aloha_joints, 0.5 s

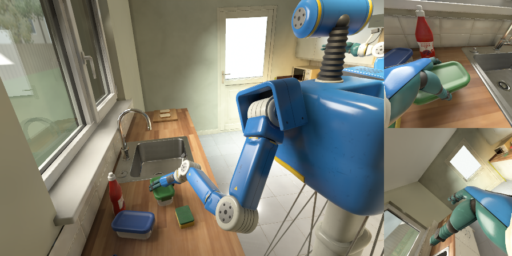R joints 6 54 63 122 94 -74 84, 408 -425 665, 55 84 1, 84 -55 0, 96, tips 15 -12 123, 21 106 124, 4 106 125. L joints -25 32 8 111 -1 -54 113, 423 502 76, 65 -13 -75, -6 -99 13, 92, tips -2 -30 125, 22 -136 102, 4 -137 104. Torso joints 839. Base. Camera -432 653 737, 87 -30 -39, -35 -94 -5
[-0.432, 0.560, 0.147, 1.946, -0.014, -0.938, 1.967, 0.96, -0.002, -0.030, 0.125, 0.022, -0.136, 0.102, 0.004, -0.137, 0.104, 0.103, 0.945, 1.100, 2.128, 1.632, -1.286, 1.471, 1.00, 0.015, -0.012, 0.123, 0.021, 0.106, 0.124, 0.004, 0.106, 0.125, 0.839, 0.000, 0.000, 0.000]

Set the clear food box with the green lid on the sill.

[-0.451, 0.646, 0.214, 2.107, 0.098, -1.098, 1.954, 0.80, 0.001, -0.044, 0.123, 0.021, -0.130, 0.107, 0.004, -0.130, 0.108, 0.104, 0.946, 1.100, 2.128, 1.632, -1.286, 1.471, 1.00, 0.015, -0.012, 0.123, 0.021, 0.106, 0.124, 0.004, 0.106, 0.125, 0.839, 0.000, 0.000, 0.000]
